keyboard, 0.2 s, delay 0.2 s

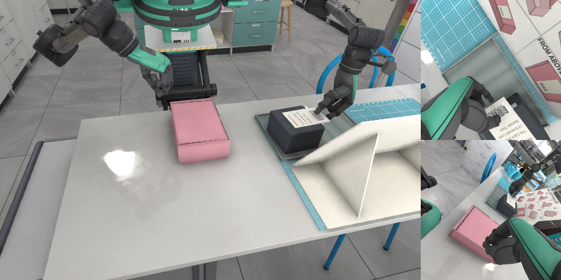R -132 372 631, 1 100 -1, 98 0 21, 0, tips 15 45 123, 24 50 125, 5 46 123, -10 40 62, -21 40 56. L 335 448 642, -68 70 -20, -67 -71 -21, 17, tips 15 -24 125, 15 -69 125, 6 -44 74, -10 -40 66, -21 -39 59. Base. Camera 1284, 1 65 76, 100 -2 0

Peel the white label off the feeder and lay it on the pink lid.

R> thumb 0 -2 1 index 1 1 1 middle 0 1 1 ring 0 0 -2 little 0 1 -1 L> a1 x1
